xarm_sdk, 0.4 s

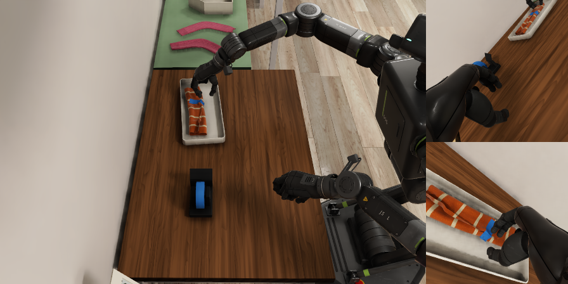R 667 -322 59, -2 1 -100, 100 -8 -2, 27, tips 15 26 124, 24 68 125, 6 68 125, -10 40 66, -21 39 60. L 442 185 103, 22 -15 -96, -83 50 -27, 43, tips 15 -18 124, 24 -75 125, 6 -76 125, -10 -40 66, -22 -39 59. Base. Camera 683 863 1078, -2 -68 -74, -100 5 -1
right.set_servo_cartesian([666.9, -322.3, 59.5, -179.0, -0.5, 85.2])
right.set_gripper_position(240)
right.move_thumb(14.6, 25.5, 124.4)
right.move_index(23.7, 67.6, 125.4)
right.move_middle(6.3, 67.7, 125.2)
right.move_ring(-9.6, 40.3, 66.0)
right.move_little(-21.4, 39.2, 59.9)
left.set_servo_cartesian([441.9, 185.2, 102.6, -164.6, -1.0, -121.3])
left.set_gripper_position(383)
left.move_thumb(15.1, -17.5, 124.3)
left.move_index(23.6, -75.4, 125.1)
left.move_middle(6.1, -76.2, 125.0)
left.move_ring(-10.0, -40.4, 66.3)
left.move_little(-21.6, -39.4, 59.2)
base.move(0.0, 0.0, 0.0)

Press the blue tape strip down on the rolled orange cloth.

right.set_servo_cartesian([667.0, -313.9, 45.1, -174.2, 0.2, 81.6])
right.move_thumb(14.7, 25.9, 124.7)
right.move_index(23.8, 67.9, 125.4)
right.move_middle(6.2, 68.1, 125.2)
right.move_ring(-9.7, 40.4, 65.8)
right.move_little(-21.3, 39.2, 60.0)
left.set_servo_cartesian([441.5, 185.6, 102.6, -164.5, -1.0, -121.3])
left.set_gripper_position(385)
left.move_thumb(15.8, -17.8, 124.3)
left.move_index(23.7, -75.2, 125.1)
left.move_middle(6.1, -75.4, 125.0)
left.move_ring(-9.3, -40.5, 65.9)
left.move_little(-21.0, -39.6, 58.3)
base.move(0.2, 0.0, 0.0)
